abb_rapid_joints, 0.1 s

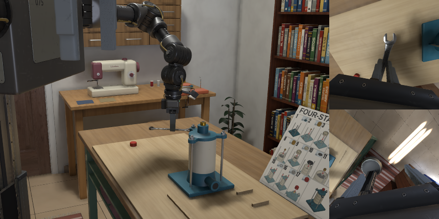R joints -19 135 29 111 -74 40 136, 425 -435 536, 0 0 -100, 0 -100 0, 110. L joints 88 71 -125 114 -55 -15 -43, 352 473 137, 0 0 -100, 16 -99 0, 13. Torso joints 928. Base. Camera 622 -879 579, -21 94 -26, 98 22 0
T_ROB_R: MoveAbsJ [-19.2,135.3,28.6,110.9,-74.0,39.6,136.0], vmax, fine, tool0;
T_ROB_R: g_MoveTo 110.0;
T_ROB_L: MoveAbsJ [87.9,70.9,-125.3,113.6,-55.5,-14.5,-42.6], vmax, fine, tool0;
T_ROB_L: g_MoveTo 13.4;
Set_torso [927.8];
Set_base [0.0,0.0,0.0];

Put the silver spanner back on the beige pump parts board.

T_ROB_R: MoveAbsJ [-19.2,135.2,28.6,111.0,-73.9,39.5,136.1], vmax, fine, tool0;
T_ROB_L: MoveAbsJ [81.3,71.7,-121.3,109.3,-52.6,-15.0,-45.1], vmax, fine, tool0;
T_ROB_L: g_MoveTo 11.4;
Set_torso [928.6];
Set_base [-0.1,0.1,0.0];
